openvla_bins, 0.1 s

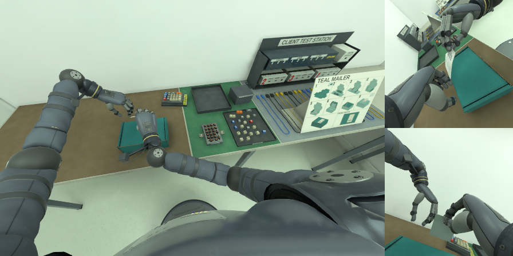R -237 -51 567, -49 -31 81, -3 -93 -37, 0, tips 15 42 123, 21 51 124, 8 51 125, -12 45 119, -27 48 108. L -337 -69 638, 1 59 81, -99 14 -9, 26, tips 15 -26 124, 21 -68 125, 4 -67 125, -13 -68 122, -27 -70 109. Base. Head -15 54. Camera 1427, 0 -59 -81

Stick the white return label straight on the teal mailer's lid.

128 129 129 128 128 128 0 128 128 128 128 128 128 128 128 128 128 128 128 128 128 128 128 128 128 128 128 128 71 128 128 128 128 128 128 128 128 128 128 128 128 128 128 128 128 128 128 128 128
